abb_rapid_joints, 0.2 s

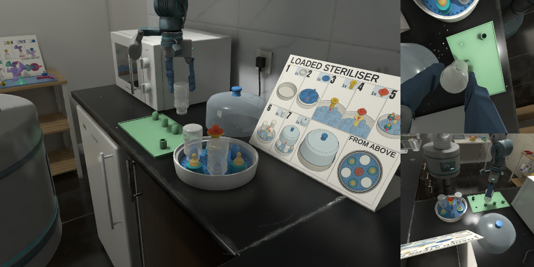R joints -12 51 88 0 42 -31, 638 135 164, 0 0 -100, -69 73 0, 48. Torso joints 414. Camera -10 -641 458, 64 65 -41, 71 -70 -1
MoveAbsJ [-12.4,50.5,87.6,0.4,41.6,-31.3], vmax, fine, tool0;
g_MoveTo 47.7;
Set_torso [413.9];

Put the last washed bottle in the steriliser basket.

MoveAbsJ [-7.5,49.2,90.2,-0.7,40.4,-25.9], vmax, fine, tool0;
g_MoveTo 39.3;
